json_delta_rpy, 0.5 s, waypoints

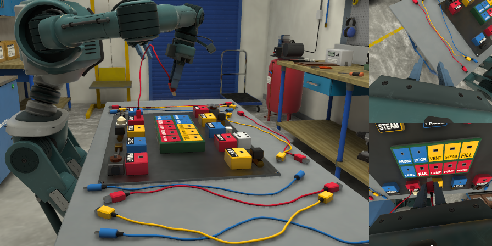R 387 -181 169, -26 -3 -96, 14 -99 -1, 18. L 326 401 203, 38 -42 -82, -74 -68 1, 36. Base. Camera 274 -1201 336, 14 95 -27, 99 -14 0

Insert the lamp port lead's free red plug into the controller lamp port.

{"right": {"position": {"x": -8.1, "y": -25.1, "z": -73.1}, "rotation": {"roll": -2.5, "pitch": 15.2, "yaw": -8.8}, "grip": 0.00}, "left": {"position": {"x": 0.6, "y": 0.3, "z": 0.2}}, "base": {"forward": -0.1, "left": 0.0, "turn_left": 0.0}}
